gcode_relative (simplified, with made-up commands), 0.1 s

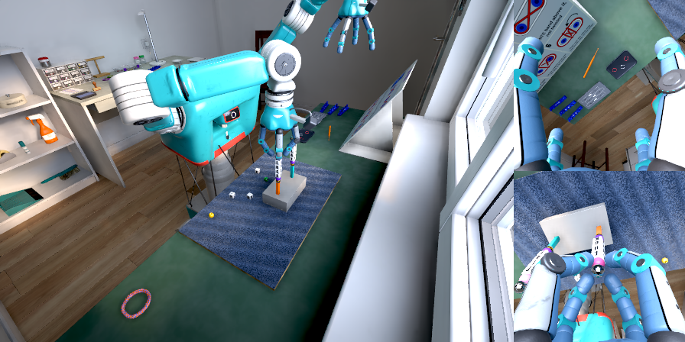R 511 -250 191, -1 0 -100, -84 -54 0, 20, tips 0 -17 123, 17 0 123, 0 16 123, -17 0 123. L 522 162 369, 0 0 -100, 0 -100 0, 126, tips 0 73 123, 73 0 123, 0 -73 123, -73 0 123. Base. Camera 767 -691 514, -48 64 -60, 82 57 -5

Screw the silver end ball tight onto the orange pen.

T1 G91 G1 X0.5 Y0.3 Z0.1 A0.1 B-0.3 C11.6 S20.1
